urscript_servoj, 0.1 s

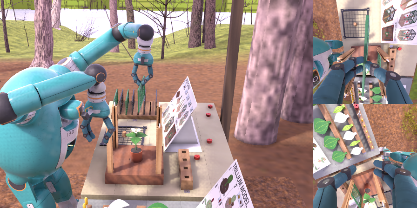R joints 124 92 -87 113 -62 98 58, 376 -304 345, 0 0 -100, -99 17 0, 40, tips 0 -29 145, 12 28 146, -12 28 147. L joints 126 67 -85 95 -56 101 62, 421 178 383, -8 0 -100, 99 8 -8, 0, tips 0 8 145, 12 -9 146, -12 -9 146. Torso joints 472. Base. Camera 772 -1373 974, -16 90 -40, 98 19 2
servoj([2.1577, 1.5970, -1.5232, 1.9713, -1.0796, 1.7133, 1.0080]) # right
rq_move(175) # right
set_thumb([0.000, -0.029, 0.145]) # right
set_index([0.012, 0.028, 0.146]) # right
set_middle([-0.012, 0.028, 0.147]) # right
servoj([2.2072, 1.1671, -1.4761, 1.6625, -0.9775, 1.7647, 1.0825]) # left
rq_move(255) # left
set_thumb([0.000, 0.008, 0.145]) # left
set_index([0.012, -0.009, 0.146]) # left
set_middle([-0.012, -0.009, 0.146]) # left
set_torso([0.472])
set_base([0.000, 0.000, 0.0000])

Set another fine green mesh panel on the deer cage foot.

servoj([2.1579, 1.5985, -1.5228, 1.9717, -1.0792, 1.7129, 1.0073]) # right
set_index([0.012, 0.027, 0.146]) # right
servoj([2.2223, 0.9925, -1.4025, 1.5436, -0.9848, 1.8112, 0.8515]) # left
set_thumb([0.000, -0.017, 0.130]) # left
set_index([0.012, 0.012, 0.135]) # left
set_middle([-0.012, 0.012, 0.135]) # left
set_base([0.000, 0.000, 0.0005])
